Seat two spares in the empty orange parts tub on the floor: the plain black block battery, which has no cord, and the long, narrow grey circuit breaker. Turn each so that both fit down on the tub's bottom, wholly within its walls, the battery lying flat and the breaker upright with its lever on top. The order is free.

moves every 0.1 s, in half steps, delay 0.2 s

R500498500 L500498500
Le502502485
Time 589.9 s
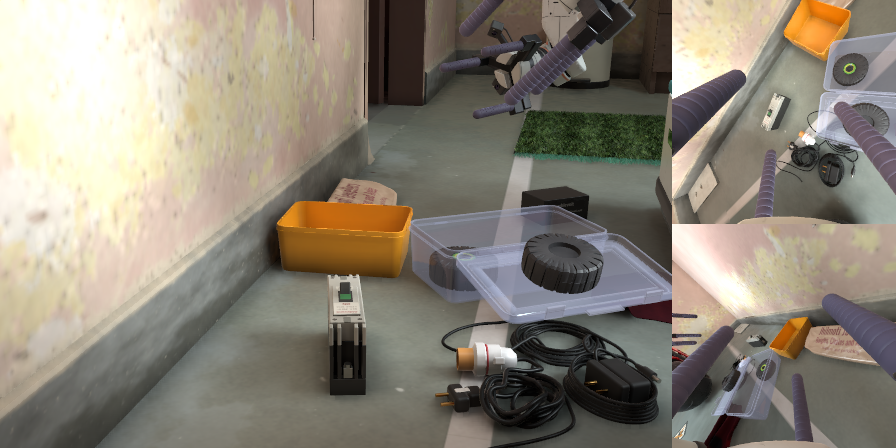C517 R559542611418507443443482580116e618440655 L549524483438573527570537560116e616384476

Le509502462
Le514502450
Le514504447
L501498499e514506450
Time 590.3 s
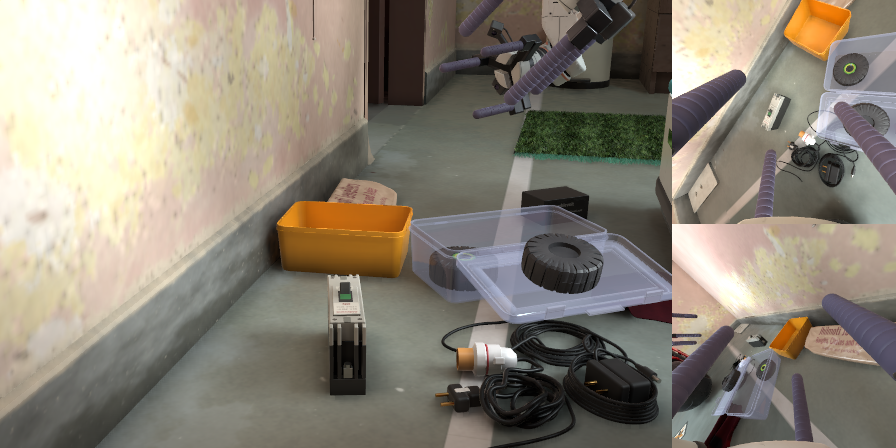C517 R559542611418507443443482580116e618440655 L549524483438573527571537560116e617384472

Le514508453
Le514508455
Le511510458
Le512510460
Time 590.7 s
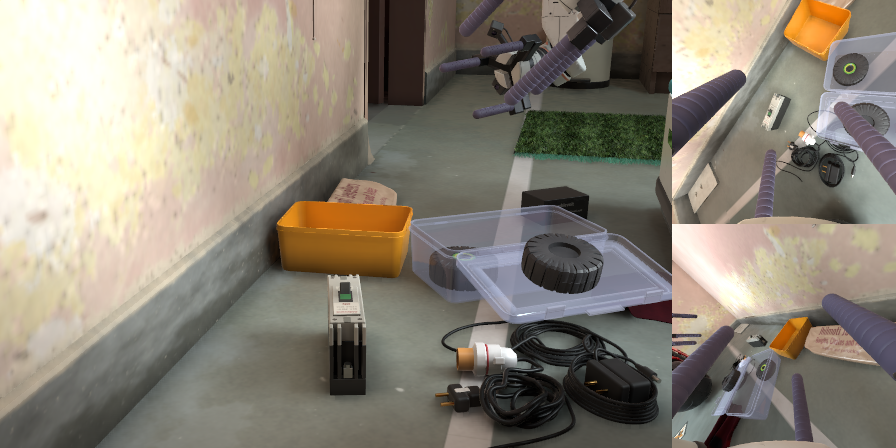C517 R559542611418507443443482580116e618440655 L549524483438573527571537560116e621385461

Le512512462
Le511512464
R503498503 L501500507500498500496e498510480
R510498520 L497512530500494500500e463504530
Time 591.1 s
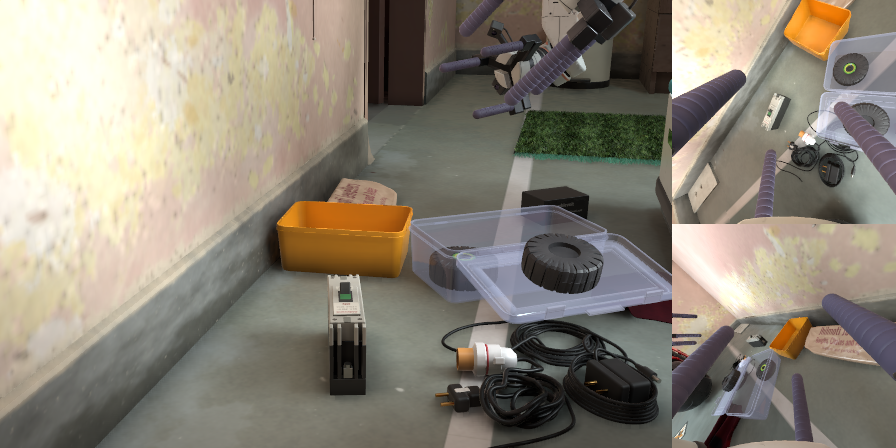C517 R559542611418507443443482580116e618440655 L549524483438573527571537560116e624387451

R517500541 L494524553500490497500e430502581
R524500557 L492534572500488497500e417506614
R529498565 L492538582501486499500e417516630
R531498568 L493542589500484497500e427524637
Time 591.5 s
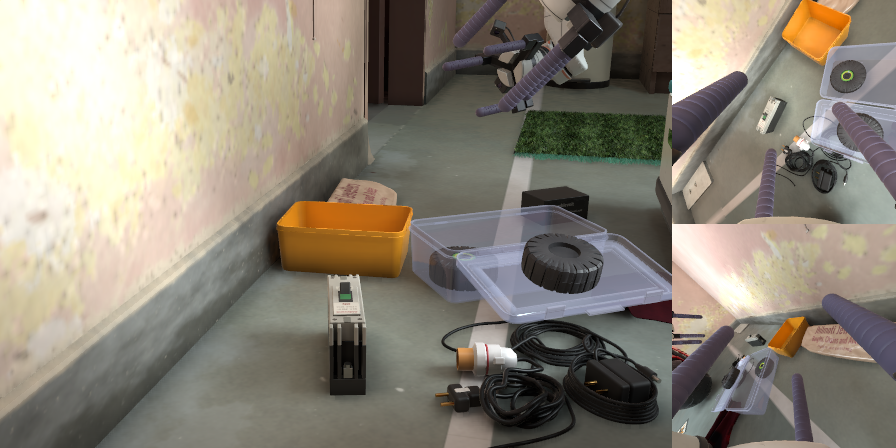C517 R562542618418507443443482580116e620440658 L548528491437574524568536564112e617388457

R530496570 L496542592500484497500e442530637
R525498558 L503544594500484497500e458536636
R517498541 L507544595503482497500e474538633
R509498522 L511544594503482497500e488540625
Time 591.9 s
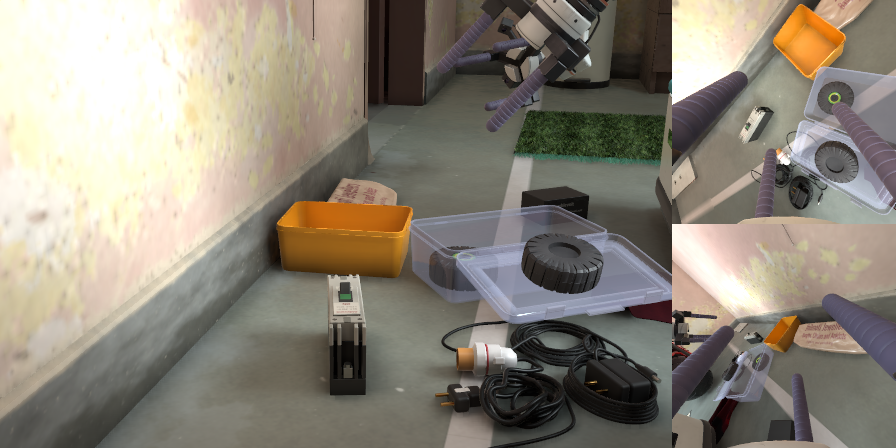C517 R568542633418507443443482580116e626439665 L547538511437576516560535572112e602392488

L517544592500484497500
L523542592502484496500e500540594
L527542591502482496500e489544563
L532542590502482496500e475548535
